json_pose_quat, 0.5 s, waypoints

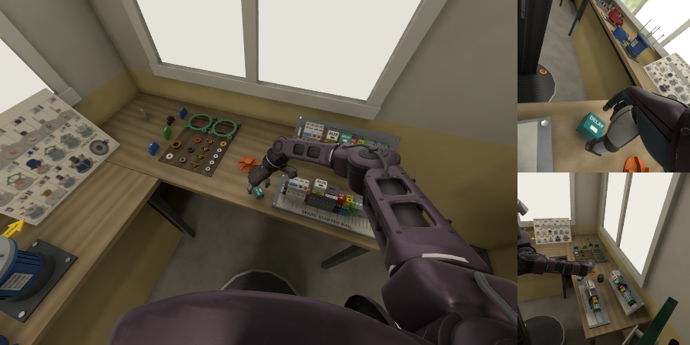R 461 35 51, 0 1 -100, -49 87 0, 38, tips 12 5 104, 12 73 105, 5 37 62, -9 34 55, -18 33 50. Base. Camera 122 4 665, 56 5 -83, 8 -100 0
{"arm": {"position": [0.461, 0.035, 0.051], "rotation": [0.002, -0.252, 0.968, 0.003], "gripper": 0.038, "thumb": [0.012, 0.005, 0.104], "index": [0.012, 0.073, 0.105], "middle": [0.005, 0.037, 0.062], "ring": [-0.009, 0.034, 0.055], "little": [-0.018, 0.033, 0.050]}, "base": [0.000, 0.000, 0.000]}

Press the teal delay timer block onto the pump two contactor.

{"arm": {"position": [0.461, 0.033, 0.029], "thumb": [0.012, 0.005, 0.105], "little": [-0.018, 0.034, 0.048]}}
